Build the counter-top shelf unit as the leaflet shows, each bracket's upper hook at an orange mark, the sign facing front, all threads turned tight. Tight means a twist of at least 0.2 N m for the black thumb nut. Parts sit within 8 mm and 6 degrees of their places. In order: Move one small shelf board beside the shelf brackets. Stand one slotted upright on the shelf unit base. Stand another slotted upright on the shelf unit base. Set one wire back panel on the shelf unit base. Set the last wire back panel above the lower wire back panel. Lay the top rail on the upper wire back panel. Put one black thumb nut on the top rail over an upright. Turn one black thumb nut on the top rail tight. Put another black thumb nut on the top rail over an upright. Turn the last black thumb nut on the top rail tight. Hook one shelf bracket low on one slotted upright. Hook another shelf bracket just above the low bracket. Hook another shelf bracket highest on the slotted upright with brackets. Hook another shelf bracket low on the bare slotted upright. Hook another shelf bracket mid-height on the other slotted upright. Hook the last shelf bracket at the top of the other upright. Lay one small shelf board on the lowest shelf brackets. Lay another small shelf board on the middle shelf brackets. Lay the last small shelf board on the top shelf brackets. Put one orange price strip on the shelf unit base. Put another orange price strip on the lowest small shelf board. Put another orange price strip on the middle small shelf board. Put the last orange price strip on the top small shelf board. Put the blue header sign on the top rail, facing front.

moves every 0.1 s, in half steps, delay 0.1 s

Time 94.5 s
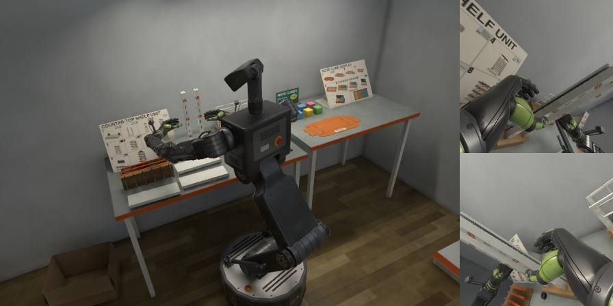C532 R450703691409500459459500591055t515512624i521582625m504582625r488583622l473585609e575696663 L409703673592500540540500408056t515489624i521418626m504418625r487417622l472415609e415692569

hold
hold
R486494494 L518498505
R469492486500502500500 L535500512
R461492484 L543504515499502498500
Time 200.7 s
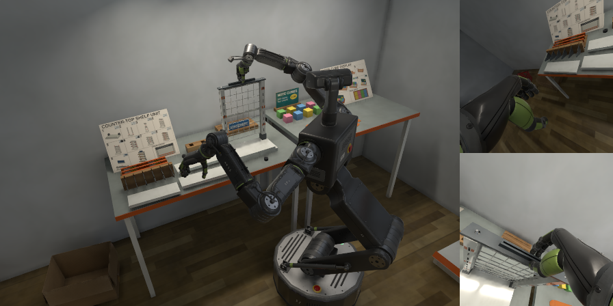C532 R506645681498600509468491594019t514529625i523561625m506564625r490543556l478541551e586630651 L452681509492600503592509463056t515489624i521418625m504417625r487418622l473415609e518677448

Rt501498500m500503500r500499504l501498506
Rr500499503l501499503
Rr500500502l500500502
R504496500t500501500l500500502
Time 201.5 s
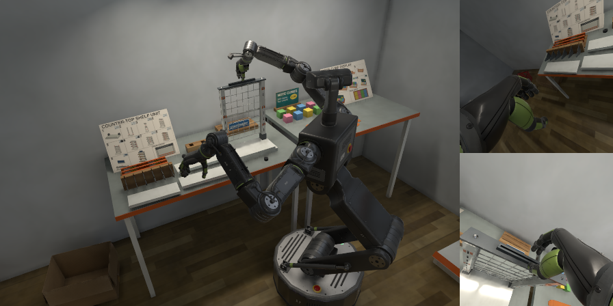C532 R506639681498600509468491594024t515527625i523567625m506567625r490541564l478539558e584628647 L452681509492600503592509463056t515489624i521418625m504417625r487418622l473415609e518677448

R504476500
Rl501500501
Rr500499501
R504498502
hold
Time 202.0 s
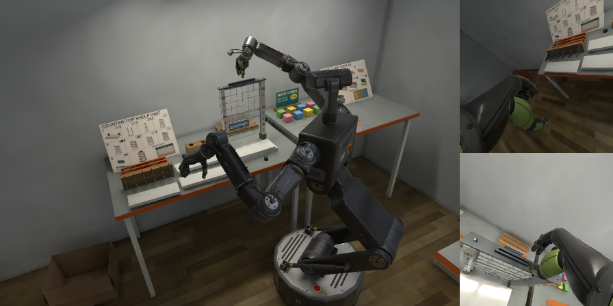C532 R506636681498600509468491594024t515527625i523567625m506567625r490540566l479539560e583627645 L452681509492600502592509463056t515489624i521418625m504417625r487418622l473415609e518677448

Rt500496501i500506502m500496498
Rt500484502i498519503m499484486
Rt500471501i497530501m499479469
Rt500466498i493531497m500481459
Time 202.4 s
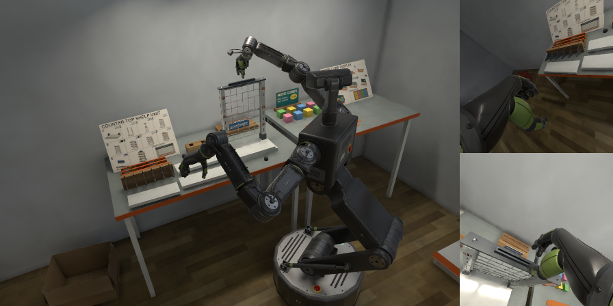C532 R506636681498600509468491594047t515507627i521591628m505547603r490540566l479539560e583627645 L452681509492600503592509463056t515489624i521418625m504417625r487418622l473415609e518677448

Rt500475496i494521495m501493465
Ri495510497m501498482
Rm501499494
Rm500500496
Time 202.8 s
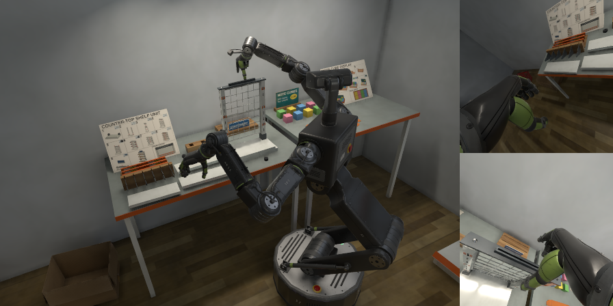C532 R506636681498600509468491594070t515488623i515605624m506543577r490540566l479539560e583627645 L452681509492600503592509463056t515489624i521418625m504417625r487418622l473415609e518677448

hold
hold
hold
hold
R513498484500492500500t500513502i500488502
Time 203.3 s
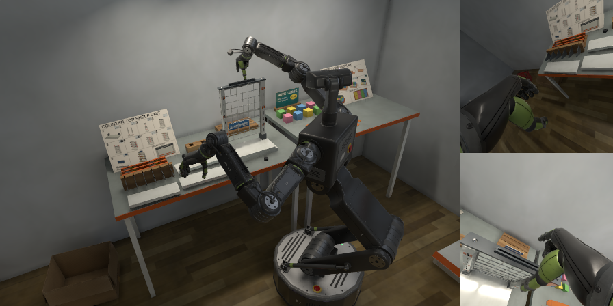C532 R506636681498600509467491594071t515488623i515605624m506544574r490540566l479539560e583627645 L452681509492600503592509463056t515489624i521418625m504417625r487418622l473415609e518677448

R521500465500482500500t500518502i500483502
R534502449498474500500t500516501i500484501
R540508439498468498500t500511500i500489500e565494540
R538524441498464498500t500511500i500490500
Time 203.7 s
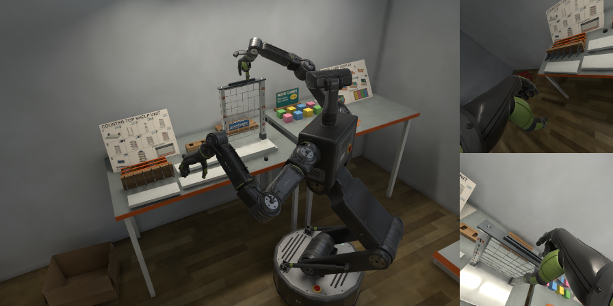C532 R512637671497600508451491587044t515506625i515587626m506544574r490540566l479539560e594626654 L452681509492600503592509463056t515489624i521418625m504417625r487418622l473415609e518677448

R534542447498462498500t500512500i500489500
R529558457498462498500t500504500i500498500
R527568465498464498500t500507499i500495499m500500498r500501498l500500498
R523576473496464498500t500502500i500497500m500500501r500501500l500499500
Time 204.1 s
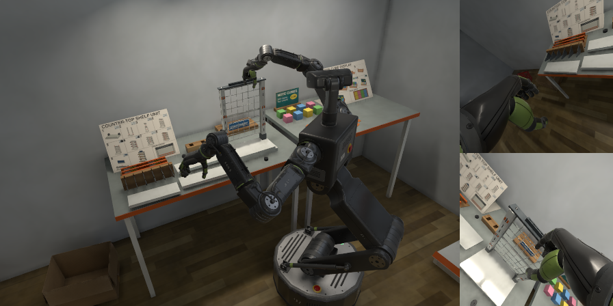C532 R519651660496600507427492568029t515517624i515578625m506544573r490540565l479539559e606632664 L452681509492600503592509463056t515489624i521418625m504417625r487418622l473415609e518677448

R521582479496462496500m500500501e539544539
R519586481498462496500t500501500i500497500m500500501r500500501l500500501
R519588481498464498500t501507499i501492499m500500498r500500499l500501499
R519588483498464498500t500501500i500499500m501500500r500499500l500501500
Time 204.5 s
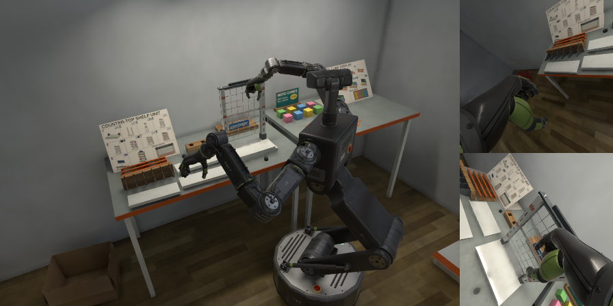C532 R522667656497600506413494548025t515519624i516574625m506544574r490541566l478539559e613643672 L452681509492600503593509463056t515489624i521418625m504417625r487418622l473415609e518678448

R519588483498464498500m500500501
R519588483498464498500i499504500e531548523
R519588483498464498500
R521586483498464498500
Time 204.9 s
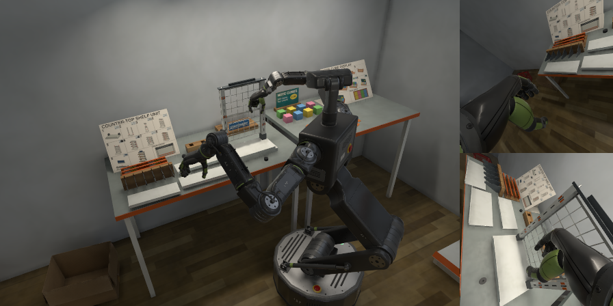C532 R526689652497600504402496520026t515519624i515575625m506544575r490540566l478540559e620654678 L452681509492600503592509463056t515489624i521418625m504417625r487418622l473415609e518677448

R521588483498462498500
R519586483498462498500
R519586483498464498500e520542509
R519584483498464498500e518538507
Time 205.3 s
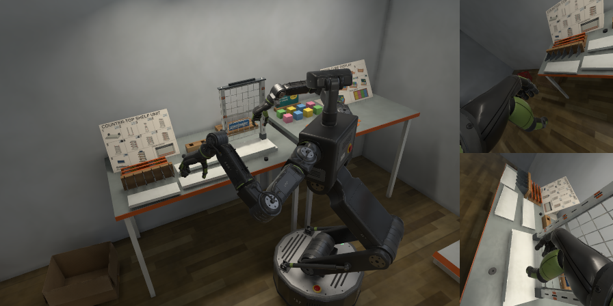C532 R530708648498600503400498492026t515518624i515575625m506544575r490540566l478540559e625664680 L452681509492600503592509463056t515489624i521418625m504417625r487418622l473415609e518677448

R519582483498464498500e512536504
R517580483498464500500
R517578485498464500500
R519578485498464498500
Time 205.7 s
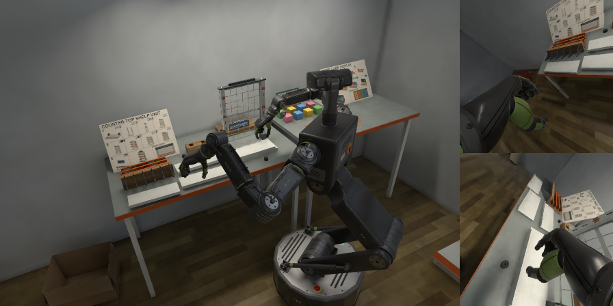C532 R533726644498600501406499465026t515518624i515575625m506544575r490540566l478540559e627672681 L452681509492600503592509463056t515489624i521418625m504417625r487418622l473415609e518678448

R519578485498464498500
R517576485498464498500
R514570486498466498500
R512556488500472500500
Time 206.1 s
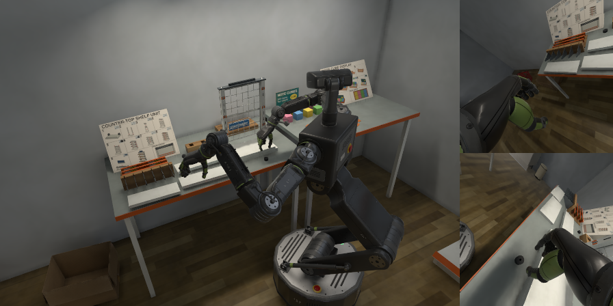C532 R536742641500600500418500443026t515518624i515575625m506544575r490540566l478540559e625680681 L452681509492600503592509463056t515489624i521418625m504417625r487418622l473415609e518678448

R510540492500480500500e494512500
R506520496500490500500
hold
R502500500
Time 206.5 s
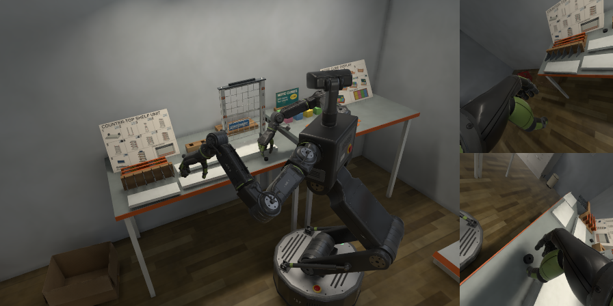C532 R537746640500600500422500437026t515518624i515575625m506544575r490540566l478540559e624682681 L452681509492600503592509463056t515489624i521418625m504417625r487418622l473415609e518678448

hold
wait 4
R500498502
hold
hold
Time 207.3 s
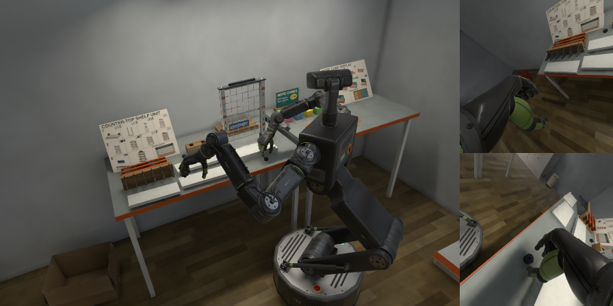C532 R537746640500600500422500437026t515518624i515575625m506544575r490540566l478540559e624682681 L452681509492600503592509463056t515489624i521418625m504417625r487418622l473415609e518678448

hold
R500500500
R500506500
R498510500
R496510500
R498508502
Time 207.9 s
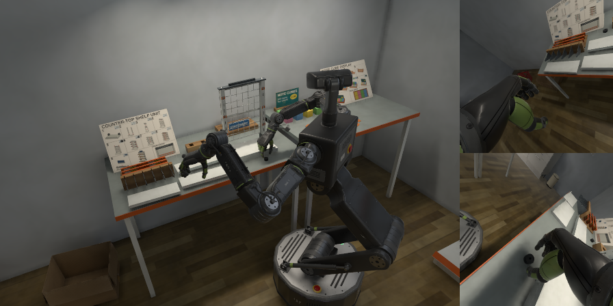C532 R536748640500600500422500437026t515518624i515575625m506544575r490540566l478540559e623683681 L452681509492600503592509463056t515489624i521418625m504417625r487418622l473415609e518678448

R500510502
R500510502
R500510500500498500500
R500510500
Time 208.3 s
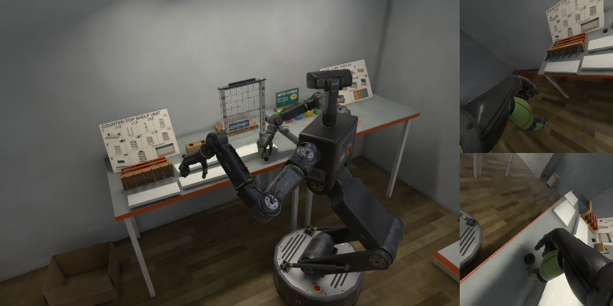C532 R536750640500600500422500437026t515518624i515575625m506544575r490540566l478540559e622684681 L452681509492600503592509463056t515489624i521418625m504417625r487418622l473415609e518678448

R502510500
R502510500
R502510500
R502508502
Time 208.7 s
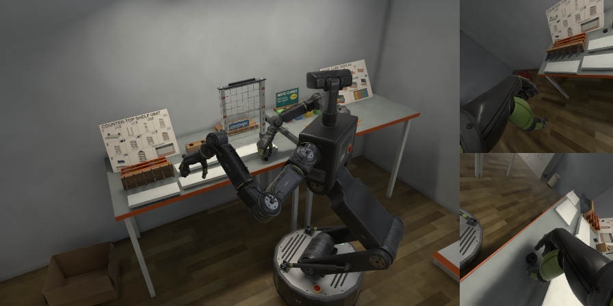C532 R536753640500600500423500437026t515518624i515575625m506544575r490540566l478540559e622686681 L452681509492600503592509463056t515489624i521418625m504417625r487418622l473415609e518678448

R502504502
hold
hold
Rt500506500i500496500
hold
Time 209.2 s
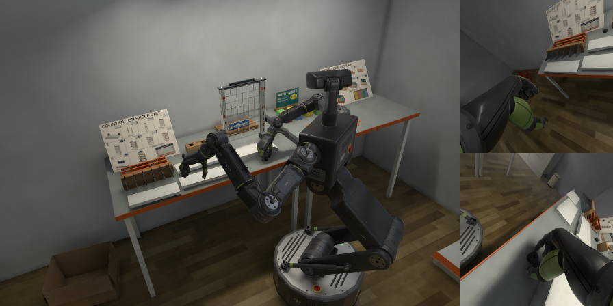C532 R536754640500600500423500437026t515519624i515575625m506544575r490540566l478540559e622686681 L452681509492600503592509463056t515489624i521418625m504417625r487418622l473415609e518678448

Rt500506500
Rt500505500i500496500
Rt500504500i500496500
Rt500504500
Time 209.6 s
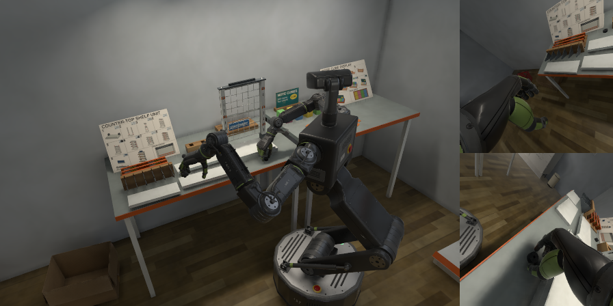C532 R536754640500600500423500437015t515526625i515570625m506543575r490540566l478540559e622686681 L452681509492600503592509463056t515489624i521418625m504417625r487418622l473415609e518678448

Rt500504500i500496500
Rt500505500i500496500
hold
Rt500501500i500499500
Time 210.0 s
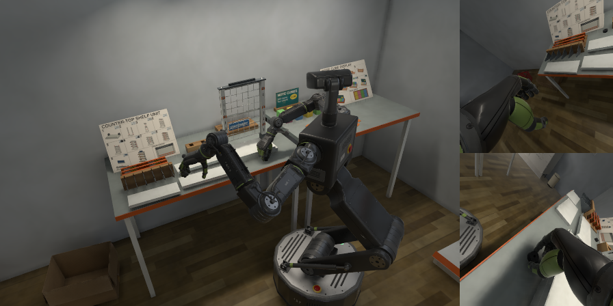C532 R536754640500600500423500437011t515530625i515567625m506543575r490540566l478540559e622686681 L452681509492600503592509463056t515489624i521418625m504417625r487418622l473415609e518678448

Rt500505498i500495499m500500498r500501499l501500499
Rt501509497i501491498m500500497r500500497l501500497
R500500500t501511496i501489497m500500497
Rt501511497i501488497m500500497r500500497
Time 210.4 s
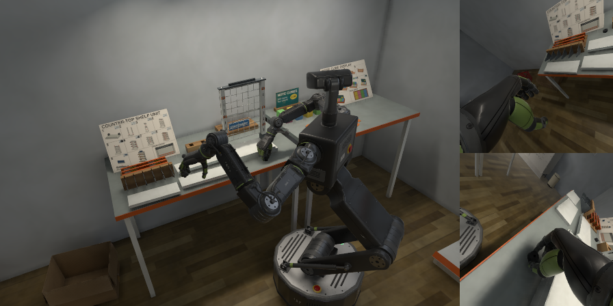C532 R536754640500600500423500437009t515531624i515566625m506544572r490540563l479540557e622686681 L452681509492600503592509463056t515489624i521418625m504417625r487418622l473415609e518678448

R502496500m500500497r500500497l501500498
R502486500m500500497l501501498
R502472500m500500497r500500497l500501498
R502466500i502490497m500500497r500500497l500500498
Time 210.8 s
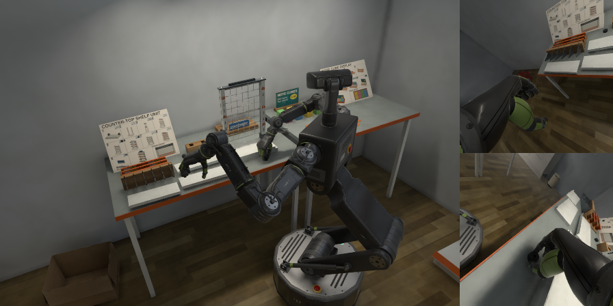C532 R536752640500600500423500437009t515531624i515566625m506544569r490540561l479540555e622685681 L452681509492600503592509463056t515489624i521418625m504417625r487418622l473415609e518678448

R502466502
R502464504500502500500m500500497r500501497l500501498
R502454506500504500500
R506434514500510500500e518466503
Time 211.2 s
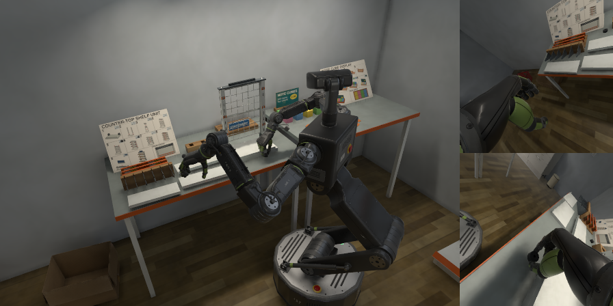C532 R536743640500600500422500438009t515531624i516566625m506544565r490541557l478541552e624682681 L452681509492600503592509463056t515489624i521418625m504417625r487418622l473415609e518678448

R509416524500516500500m500501498r500501499l500501498e526458503
R511402530500520500500e534460501
R513396534500524500500e534464499
R511394536500524500500r499502499e528460497
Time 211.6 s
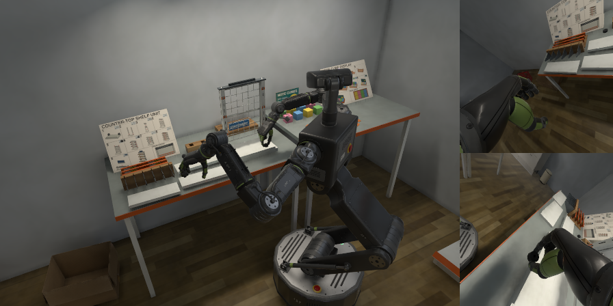C532 R538723646500600500413500450009t515531624i516566625m506545563r490541556l478542551e630673681 L452681509492600503592509463056t515489624i521418625m504417625r487418622l473415609e518677448

R511396536500524500500e524460495
R511394536498522500500e520462495
R511394538500522500500
R511396540500520498500
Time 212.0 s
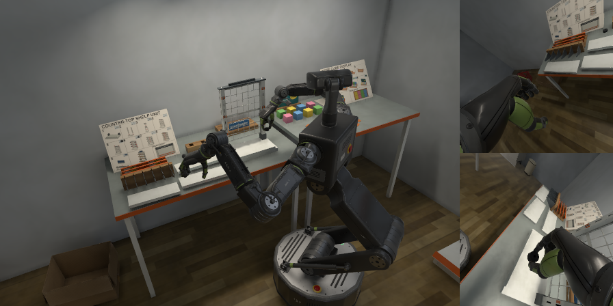C532 R540703653499600500407499463009t515531624i516566625m506545563r490543556l478542550e635665680 L452681509492600503592509463056t515489624i521418625m504417625r487418622l473415609e518677448

R513398540500520498500
R511396540500520500500
R511396540500520500500
R511396542500520500500e490456490
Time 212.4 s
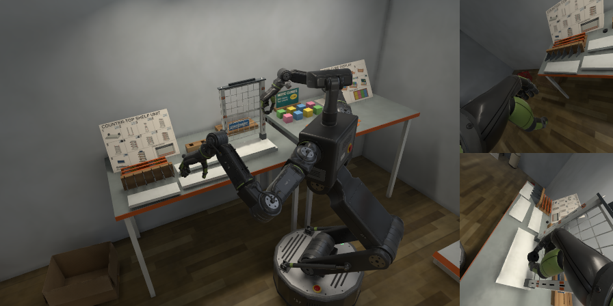C532 R542680662500600500402500478009t515531624i516566625m506545563r490543556l478542550e635658679 L452681509492600503592509463056t515489624i521418625m504417625r487418622l473415609e518677448

R511396542500520500500e488452488
R511396542500520498500
R509398544500522500500
R504404554502522500500
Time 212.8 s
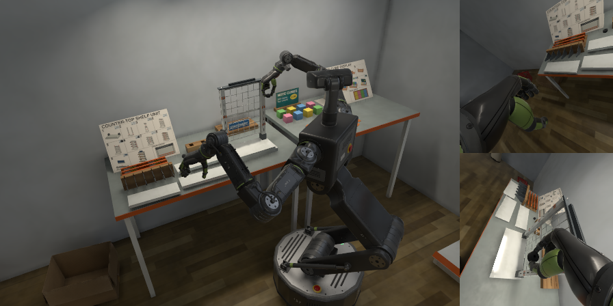C532 R544655672500600499400500496009t515531624i516566625m506545563r490543556l478542550e631648676 L452681509492600503592509463056t515489624i521418625m504417625r487418622l473415609e518677448

R498412564502522500500
R486432574500524500500
R475458581500524498500e451462478
R470488571502520498500t503511497
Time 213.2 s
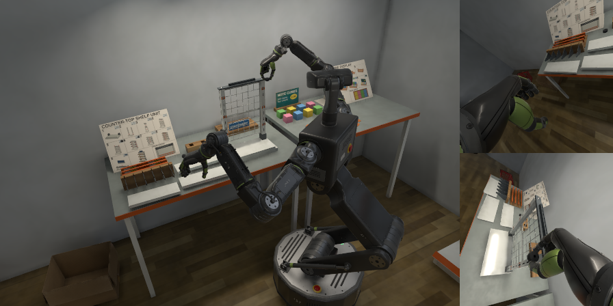C532 R541641687500600499401500513009t515531624i516566625m506545563r490543556l478542550e622640672 L452681509492600503592509463056t515489624i521418625m504417625r487418622l473415609e518677448

R472506551504514500500
R485512528
R498504510
hold
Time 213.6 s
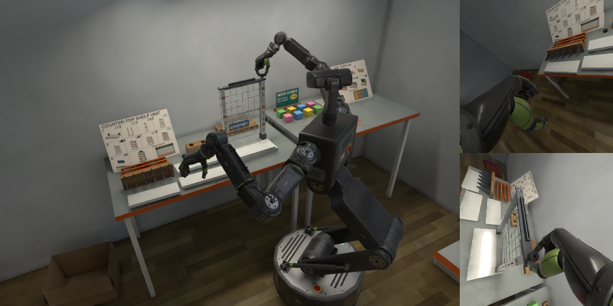C532 R537642694500600500402500519009t516531624i516566625m506545563r490543556l478542550e617639671 L452682509492600502592509463056t515489624i521418625m504417625r487418622l473415609e518677448

hold
hold
hold
R502500500
R502502500500500502500
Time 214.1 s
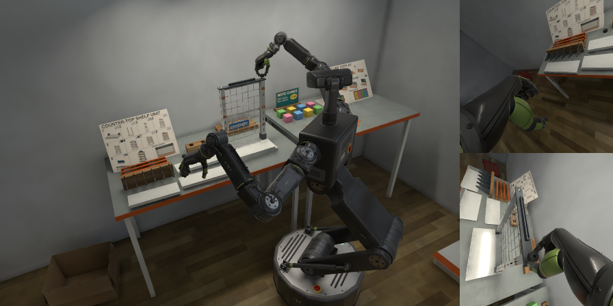C532 R537642694500600500402500519009t516531624i516566625m506545563r490543556l478542550e617639671 L452681509492600503592509463056t515489624i521418625m504417625r487418622l473415609e518677448

R502506500
R502508500500500502500
R502508500
R502508500
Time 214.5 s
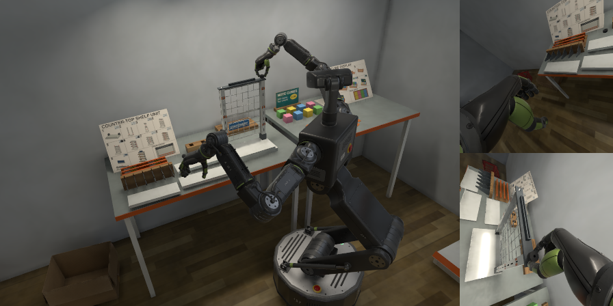C532 R537643694499600500402499519009t516531624i516566625m506545563r490543556l478542550e619640672 L452681509492600503592509463056t515489624i521418625m504417625r487418622l473415609e518677448

R502506500
R502498500
hold
Rt500511497
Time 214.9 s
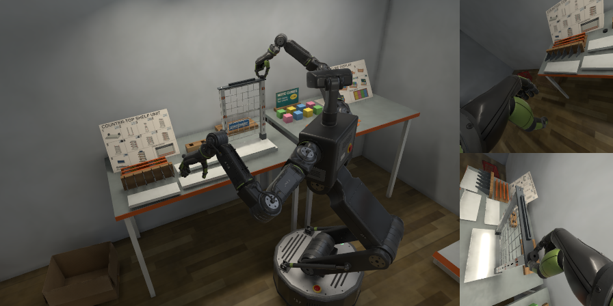C532 R537644694499600500402499519009t516531624i516566625m506545563r490543556l478542550e619640672 L452681509492600503592509463056t515489624i521418625m504417625r487418622l473415609e518677448

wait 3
Rt501513497i502488497
Rt501503499i501497499m500500501r500500501l500500501
Rt500495500i500505500m500500502r500499502l500499502
Rt497495500i502504500m500500503r500499503
Rt492498500i508502500m500500503l501499502
Rt487503500i513497500m500500503r500500502
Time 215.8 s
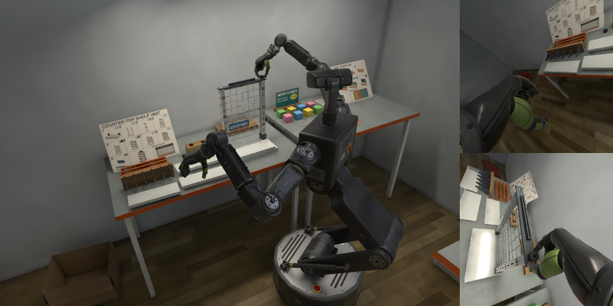C532 R537644694499600500402499519015t514527624i517570625m506545565r490542558l478541552e619640672 L452681509492600503592509463056t515489624i521418625m504417625r487418622l473415609e518677448

Rt486507500i514493500l501500502
Rt491508500i508492500m500500502r500500501
Rt500510500i500491499r500500501
Rt508512499i494488497
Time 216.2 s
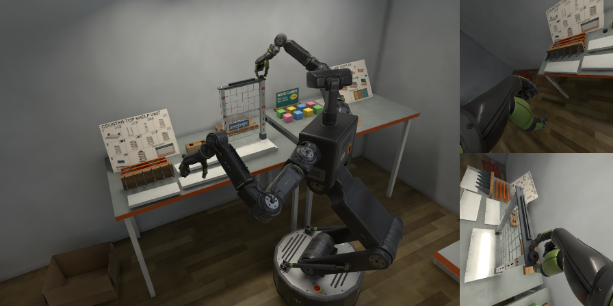C532 R537644694499600500402499519005t499533624i532563625m506545568r490542560l478541554e619640672 L452681509492600503592509463056t515489624i521418625m504417625r487418622l473415609e518677448

Rt510513498i493488496r500500501
Rt510507499i494491497m500500501
Rt510507499l500500501
Rt511507498i494491497
